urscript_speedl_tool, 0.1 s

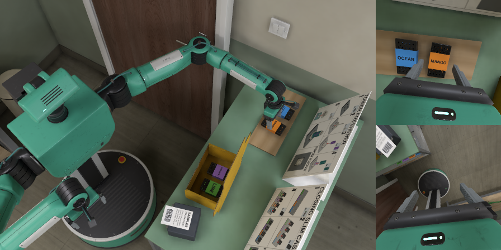R -381 1281 378, 0 100 0, -69 0 -73, 110. L 345 1502 864, 14 98 -11, -58 -1 -81, 76. Base. Camera 1567, -3 87 49, 100 3 0

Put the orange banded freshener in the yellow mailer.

speedl(in_tool([0.000, 0.000, 0.000, 0.00, 0.00, 0.00]), a=5) # right
rq_move(0) # right
speedl(in_tool([0.002, -0.004, 0.113, 0.00, 0.00, 0.00]), a=5) # left
rq_move(79) # left
set_base([0.000, 0.000, 0.00])
